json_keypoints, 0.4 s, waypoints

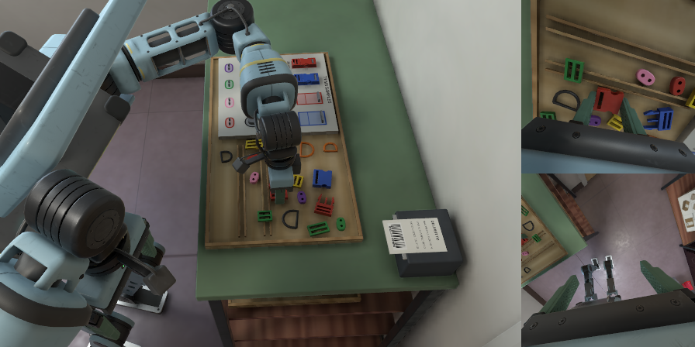R 396 -173 311, 0 0 -100, 0 -100 0, 110. L 509 212 30, 0 -1 -100, -36 93 -1, 42. Base. Camera 641 -337 907, -17 55 -82, 96 27 -2
{"right": {"points": [396.2, -173.1, 430.9, 396.2, -108.0, 310.9, 396.2, -238.0, 310.9]}, "left": {"points": [509.3, 212.9, 149.7, 498.0, 241.2, 29.5, 520.6, 183.1, 29.9]}, "base": [0.0, 0.0, 0.000]}

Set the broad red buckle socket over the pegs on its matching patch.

{"right": {"points": [396.0, -173.1, 431.0, 396.0, -108.1, 311.0, 396.0, -238.1, 311.0]}, "left": {"points": [512.4, 264.1, 186.6, 498.0, 285.8, 66.6, 526.7, 241.7, 66.7]}}
